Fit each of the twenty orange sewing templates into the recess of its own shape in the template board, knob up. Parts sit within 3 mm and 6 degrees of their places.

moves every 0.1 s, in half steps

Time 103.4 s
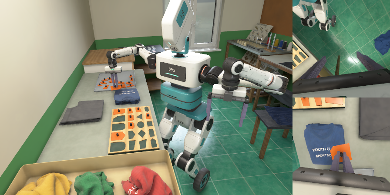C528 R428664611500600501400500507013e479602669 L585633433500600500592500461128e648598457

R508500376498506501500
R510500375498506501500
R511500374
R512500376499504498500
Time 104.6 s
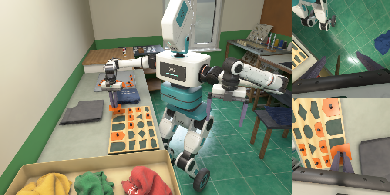C528 R440665530501600500402500519013e432613606 L585633433500600500592500461128e648598457

R528528386498504501500
R527540393498504501500
R523546411
R517544431498502501500
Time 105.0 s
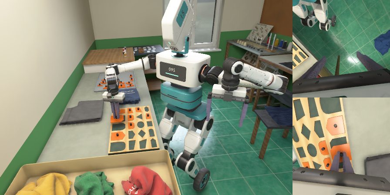C528 R446674508500600501402500522013e433617583 L585633433500600500592500461128e648598457

R512534456
R506526475
R502516490
R501506497
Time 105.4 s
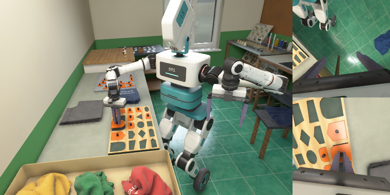C528 R447678503500600500402500522013e435620577 L585633433500600500592500461128e648598457

hold
R500500500500502500500
hold
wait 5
R501500502
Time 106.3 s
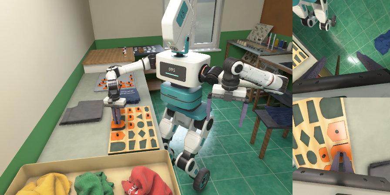C528 R447678503500600500403500523013e435620577 L585633433500600500592500461128e648598457

hold
hold
hold
R500508500
R502518499
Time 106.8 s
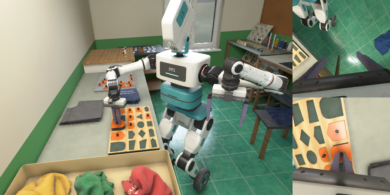C528 R447679503500600500403500523013e435620577 L585633433500600500592500461128e648598457

R502524499
R500522500
R500518500
R500512500
